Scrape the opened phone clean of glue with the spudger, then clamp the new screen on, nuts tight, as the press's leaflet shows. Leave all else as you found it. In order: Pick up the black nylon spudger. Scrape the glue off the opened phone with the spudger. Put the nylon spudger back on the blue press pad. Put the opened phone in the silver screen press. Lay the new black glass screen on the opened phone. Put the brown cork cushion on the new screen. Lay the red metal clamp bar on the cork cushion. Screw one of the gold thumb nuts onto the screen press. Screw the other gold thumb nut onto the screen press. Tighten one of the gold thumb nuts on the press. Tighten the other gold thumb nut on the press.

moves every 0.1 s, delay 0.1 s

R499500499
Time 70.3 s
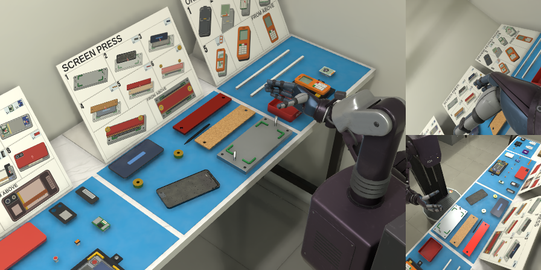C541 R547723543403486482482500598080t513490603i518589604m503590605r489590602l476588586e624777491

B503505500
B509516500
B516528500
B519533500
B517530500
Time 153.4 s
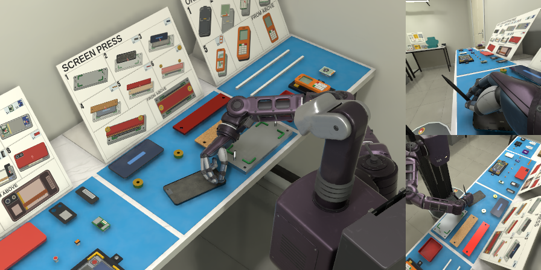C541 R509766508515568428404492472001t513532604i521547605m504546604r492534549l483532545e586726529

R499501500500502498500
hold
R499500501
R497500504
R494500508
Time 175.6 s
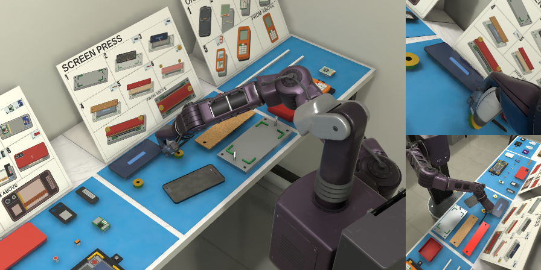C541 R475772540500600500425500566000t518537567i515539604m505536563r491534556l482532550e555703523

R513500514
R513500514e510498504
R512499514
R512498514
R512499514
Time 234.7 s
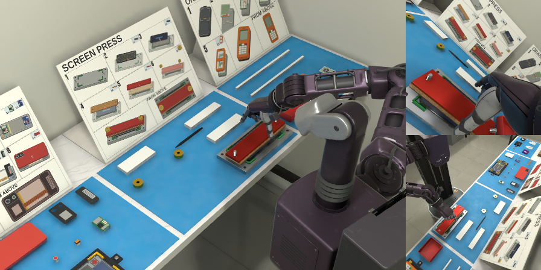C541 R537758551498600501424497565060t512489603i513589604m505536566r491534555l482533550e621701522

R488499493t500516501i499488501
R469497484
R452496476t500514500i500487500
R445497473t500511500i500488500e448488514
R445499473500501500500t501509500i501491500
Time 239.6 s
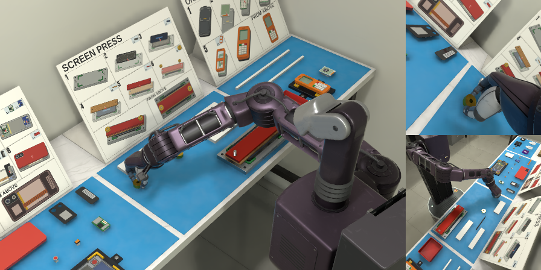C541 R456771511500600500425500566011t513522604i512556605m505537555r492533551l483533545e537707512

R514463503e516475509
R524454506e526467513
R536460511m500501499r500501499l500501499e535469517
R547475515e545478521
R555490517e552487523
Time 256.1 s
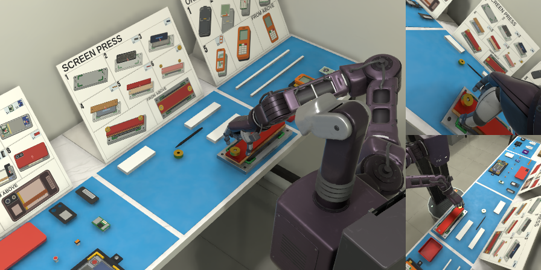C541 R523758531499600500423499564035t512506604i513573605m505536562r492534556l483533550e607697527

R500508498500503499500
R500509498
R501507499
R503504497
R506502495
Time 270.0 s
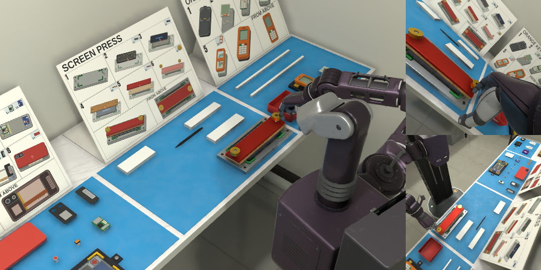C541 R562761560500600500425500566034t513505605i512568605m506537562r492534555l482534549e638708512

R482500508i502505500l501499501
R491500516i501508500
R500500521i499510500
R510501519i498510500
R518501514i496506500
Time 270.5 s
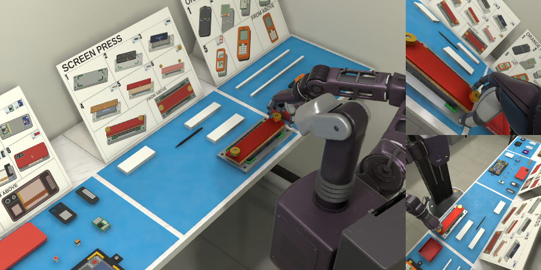C541 R557761565500600499424500565037t513506605i516574605m506537562r492534556l482533550e632706517

R520500501i497500500
R515499490i498498500
R506498483i499497500
R498499480i500495500
R488499482i502493501
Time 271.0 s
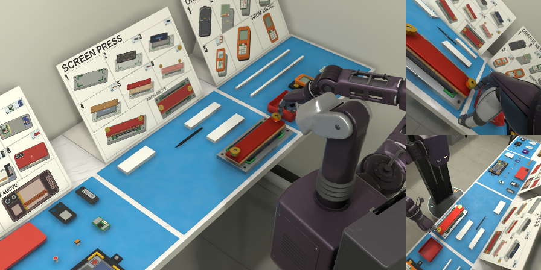C541 R564761564500600500425500566039t513505605i510577605m506537562r492534556l482533550e637708513

R479499485i503494501e492495506
R476499496i503500501e485491511
R481500508i502504500
R491501517i502507500
R501501520i500509500
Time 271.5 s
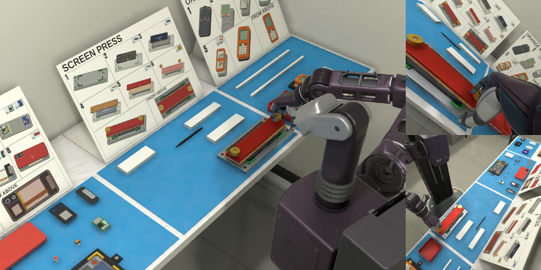C541 R556761561500600500425500566032t513506605i515565606m506537562r492534556l482533550e633706515

R511501518i500509500
R518501513i497505499
R519500502i497500499
R516499491i497496500
R507499483i498496500
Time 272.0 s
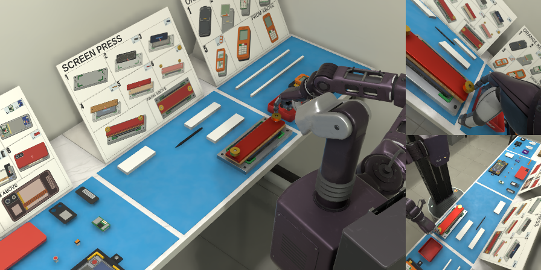C541 R563762567500600500425500566039t513506605i513579604m506537562r492534556l482533550e634707515

R498499479i499494501
R488500482i501494501
R479500485i503494501
R476500497
R481500507i502504500
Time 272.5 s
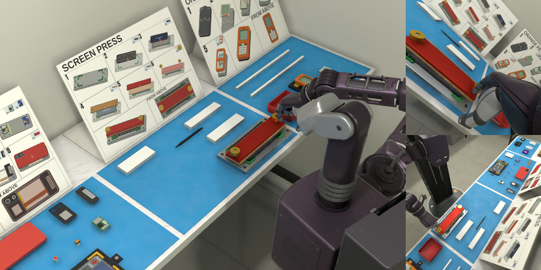C541 R560761559500600500425500567033t513505605i512566605m506537562r492534556l482533550e637708513

R489500509i501508500
Ri500510500
Ri499509500
Ri499508500
Ri498506500
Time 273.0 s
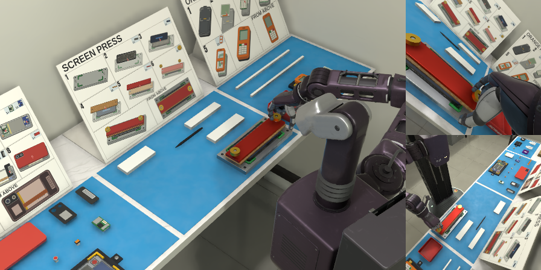C541 R556761562500600500425500566036t513506605i514572606m506537562r492534556l482533550e632706516

R500500505i498504499
R502500512
R507500515i499499500
R514500513i499498500
R518499505i500496500
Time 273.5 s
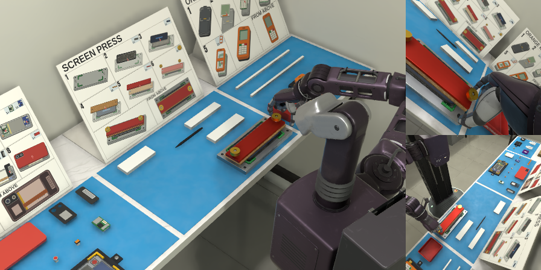C541 R558762566500600499425500566039t513505605i512577605m506537562r492534556l482533550e632706517

R517499495i500496500
R511499486
R503500480i501497501
R493500480
R484500484i503497501
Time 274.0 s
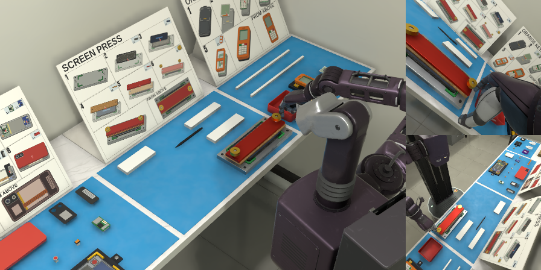C541 R564762563500600500425500567037t513506605i510573605m506537562r492534556l482533550e637709513

R478499492i503500500e488493509
R478499503i502504500e484491512
R485500513i501506500
R495500519i500509500
R506501519i499509500
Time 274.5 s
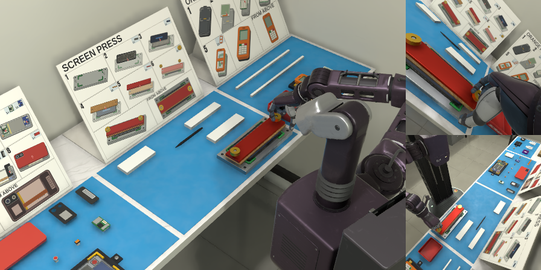C541 R556762562500600499425500566034t513506605i515568606m506537562r492534556l482533550e633706516

R515501516i498507499
R520500507i497502499
R518499496i498498500
R511499486i499496500
R502499480i500496501
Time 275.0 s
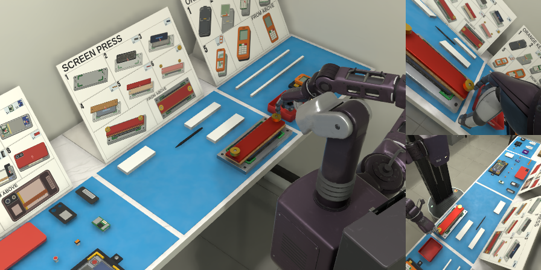C541 R563762566500600500425500566039t513505605i512578605m506537562r492534556l482533550e635707515

R493500480i501493501
R484500483i503494501
R477500490i503497500
R477499502
R485500513i502505500
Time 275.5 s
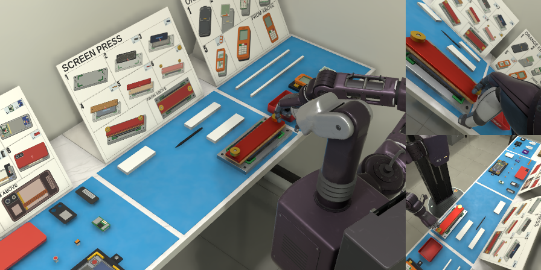C541 R559762560500600500425500566033t513506605i513565605m506537562r492534556l482533550e636708514

R495500519i501509501
R506501520i499511500
R515501517i499510500
R520501508i498503499
R519500496i498498500
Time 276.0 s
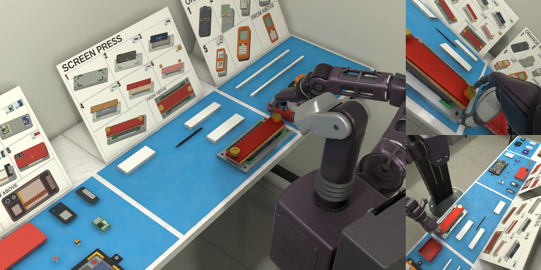C541 R560762567500600499425500566039t513506605i515578605m506537562r492534556l482533550e632707517

R511499486i498497500
R502499480i498496500
R493499480i499494501
R484499483i502493501
R476499489i503495501e489492508
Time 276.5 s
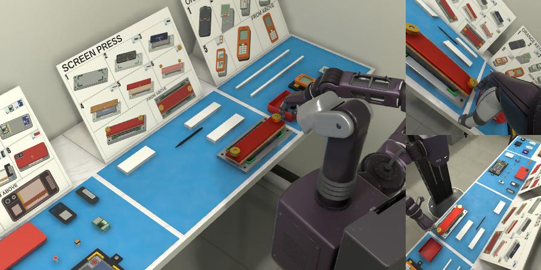C541 R564762562500600500426500567036t513505605i510572605m506537562r492534556l482533550e638709512

R476500501
R485500513i502505500
R495501519i501509500
R501500519i499510500
R501501516i497512500
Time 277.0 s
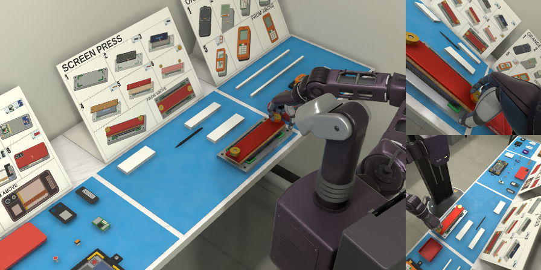C541 R556762563500600499424500565033t513506605i517567606m506537562r492534556l482533550e632706517

R500501510i495507499
Ri498501499
Ri499497500
R498499498
hold
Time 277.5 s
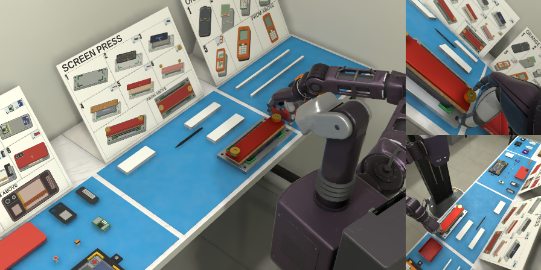C541 R556762567500600500425500566037t513505605i512574605m506537562r492534556l482533550e630706518

hold
hold
R495489494500495500500
R488479488500488500500
R479481478500479500500
R472491471500473500500
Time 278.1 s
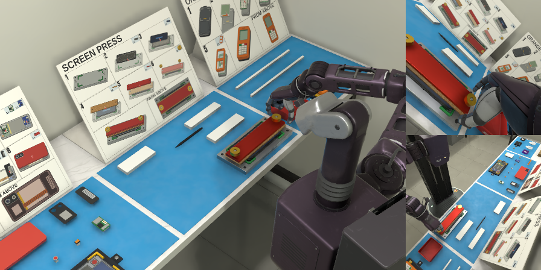C541 R554758565500600500420500560037t513505605i512573605m506537562r492534556l482533550e630705518

R469498468500470500500
R468499467500469500500
R468499466500469500500e480495510
R468500466500469500500
R468500466500470500500
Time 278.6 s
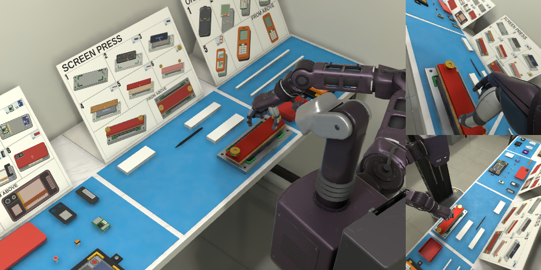C541 R540756550501600500401501515037t513505605i512573605m506537562r492534556l482533550e623703522

R469501467499470500500
R471505470499472501500
R476510475500476501500
R485513484500485500500
R494513493
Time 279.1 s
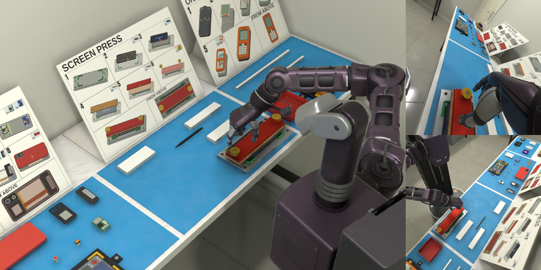C541 R525758535500600500406500467037t513505605i512573605m506537562r492534556l482533550e609704527

R499509498500499500500
R501504499
R504501500e503497499
R506500502
R505499509
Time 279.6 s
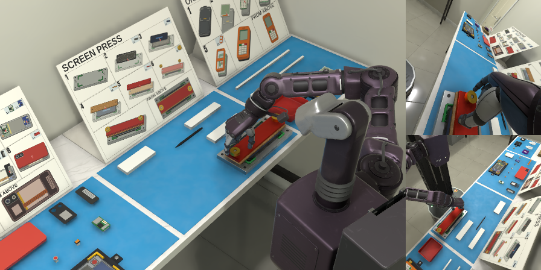C541 R524762534500600500408500461037t513505605i512573605m506537562r492534556l482533550e607706528

R504499516
R508500516i501497500
R514500510i501496500
R518500498i501496500
R518499489
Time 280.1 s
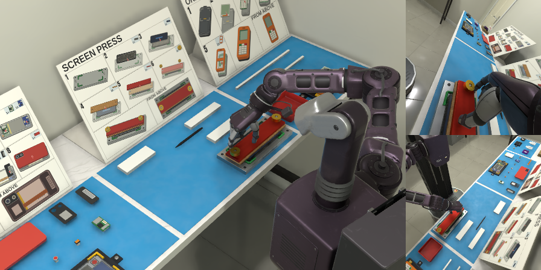C541 R528762540500600500408500462038t513505605i512576605m506537562r492534556l482533550e609707527

R511499480500499500500i502494501
R503499475i503497501
R491500479i503502500
R483500488i501504500
R481500499i500506500
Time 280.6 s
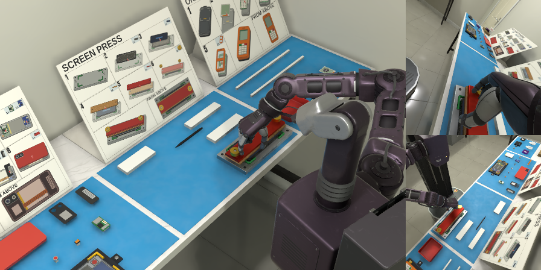C541 R532762533500600500408500462033t513506605i514567606m506537562r492534556l482533550e615707526

R482500507i499505500e483496505
R482500506
R483501501i499503500
R488501496i499500500
R493501496i499499500
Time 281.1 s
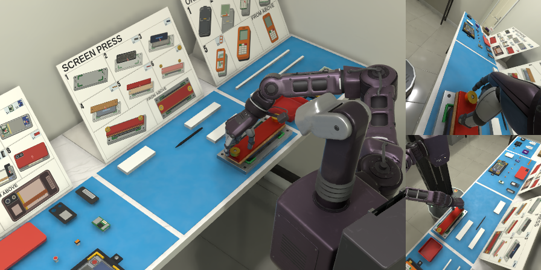C541 R523763533500600500408500461037t513506605i514574606m506537562r492534556l482533550e606706528

R497500497
hold
hold
hold
Rt500511500i500489500
hold
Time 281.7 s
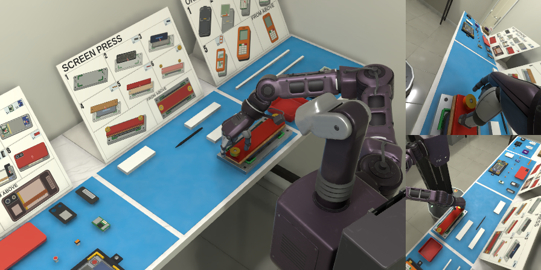C541 R521763532500600500408500461036t513506605i513573606m506537562r492534556l482533550e605706529

Rt500511500i500489500
Rt499509500i500488500
Rt500509500i500494500
Rt500503500i500494500
Ri500496499
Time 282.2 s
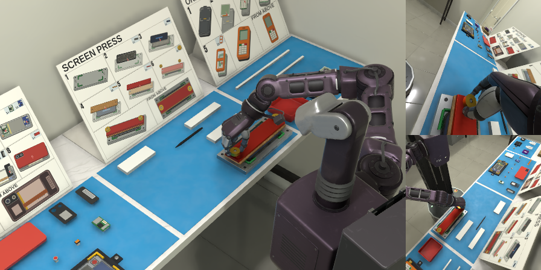C541 R521763533500600500408500461013t513521605i512557606m506537562r492534556l482533550e605706529

Rt501509497i502487496m500500499r500500499l500500499
Rt502519494i504479492m500500497r500500497l500500498
Rt502523492i504476491
Rt502524492i504476490m500500497l501500498
Ri502475489m500500497r500500498l501500498
Rt504524491r500500498
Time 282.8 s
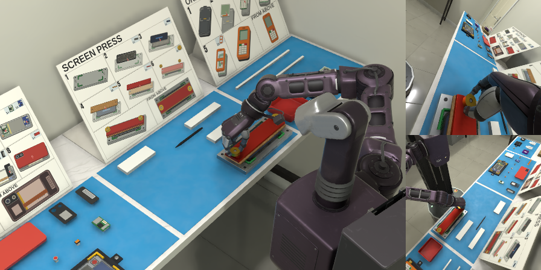C541 R521763532500600500408500461011t512522604i513555605m506537559r492533553l483533547e605706529

Rt504522492i504477491m500500497r500500498l500500498
Rt503521493i503478491r500500498l500500498
R500499498500501500500t503519494i501479492m500500498r500500498
R500499498500508500500t504520493i500477491m500500498r500500498l500501498
R500499499500515500500i504479492r500501498
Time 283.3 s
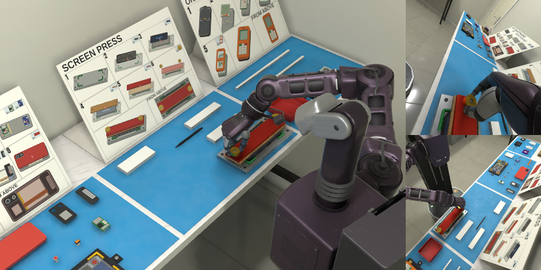C541 R521763532500600500407500462011t512522604i513555605m506537555r492533550l482533545e605706529

R500499499500519500500t503519494i503480493m500501498
R500499499501520500500t503517495i503481493l500501499
R500499499501521500500r499501499
R500499499500520500500t503516495i503482494e502488498
R500499499500520500500t502516495l500501500
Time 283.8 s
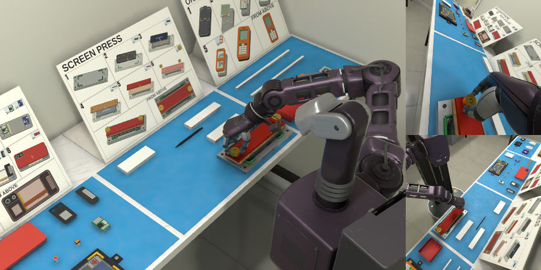C541 R521763533500600500400500495012t513522604i512555605m506538553r492535548l482535543e608702527

R500499498500520500500r500501499
R500499498500521500500
R500499498500521500500
R500499498500521500500
R500499499500520500500e496498500
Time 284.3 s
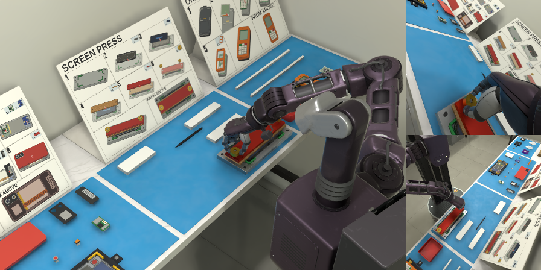C541 R521763533500600500404500529012t513522604i512555605m506538552r492536547l482535543e608699527

R500499499500520500500
R500499498500520500500
R500499498500521500500
R500499499500521500500
R500499499500521500500
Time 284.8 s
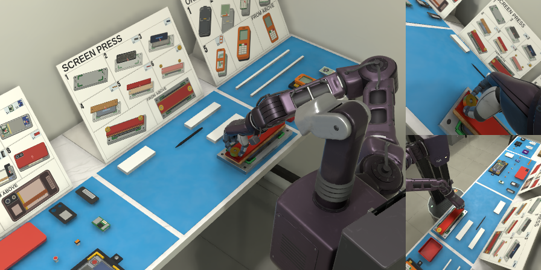C541 R521763533500600500420500560012t512522604i512555605m506538552r492536547l482535543e605699528

R499499498500520500500
R500499498500520500500
R500499498500520500500
R500499498500520499500e482495502
R499499498500520499500e479490501
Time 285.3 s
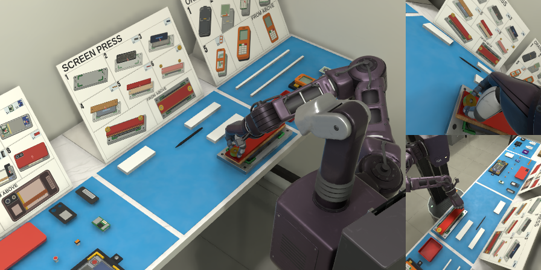C541 R521763533499600500445500584012t512522604i512555605m506538552r492536547l482535543e599700529

R500499498500520499500e477486499
R500499498500519500500e479486498
R500499498500513500500
hold
hold
